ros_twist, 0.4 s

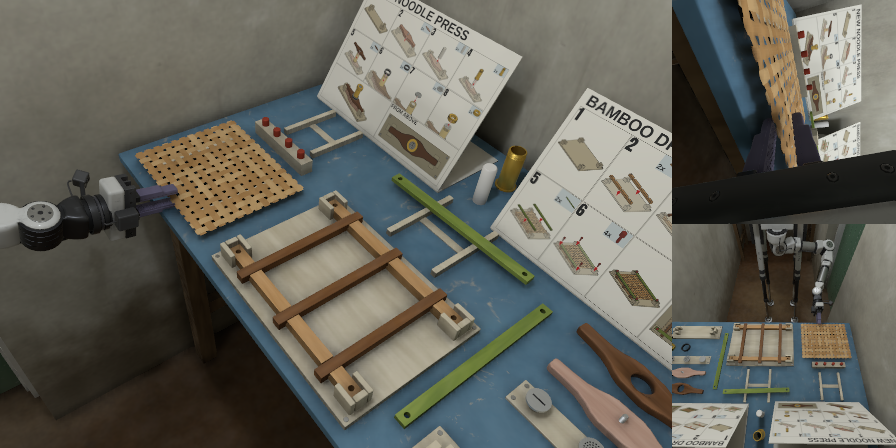R 732 268 25, 98 0 -19, 19 0 98, 20. Base. Camera 482 -501 739, 46 53 -71, 79 -61 7

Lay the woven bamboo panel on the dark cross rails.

twist: {linear: {x: 0.016, y: 0.002, z: 0.000}, angular: {x: -0.01, y: -0.13, z: 0.00}}
gripper: {position: 0.000}
cmd_vel: {linear: {x: 0.000, y: 0.000}, angular: {z: 0.000}}
